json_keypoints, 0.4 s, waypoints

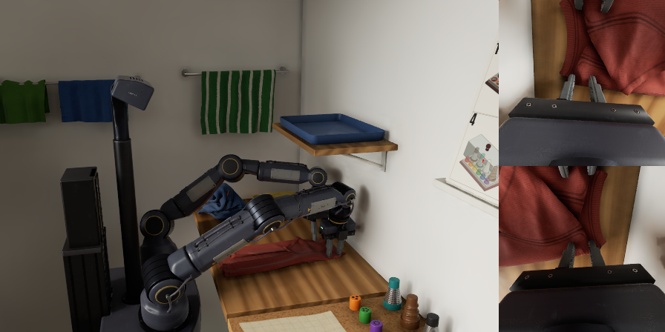R 638 -65 17, 0 18 -98, 100 6 1, 27. L 635 58 18, 0 -18 -98, -100 -7 1, 27. Base. Camera 36 -1399 729, 22 94 -27, 97 -23 -1
{"right": {"points": [637.5, -86.3, 135.2, 614.3, -66.3, 16.8, 661.3, -63.3, 17.4]}, "left": {"points": [634.1, 79.7, 135.8, 611.1, 56.8, 17.9, 658.1, 60.0, 17.5]}, "base": [0.0, 0.0, 0.000]}

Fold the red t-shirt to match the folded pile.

{"right": {"points": [634.2, -86.8, 131.5, 615.1, -66.5, 13.2, 653.5, -64.0, 13.7]}, "left": {"points": [629.9, 79.2, 132.0, 611.0, 56.7, 14.1, 649.3, 59.0, 13.7]}}
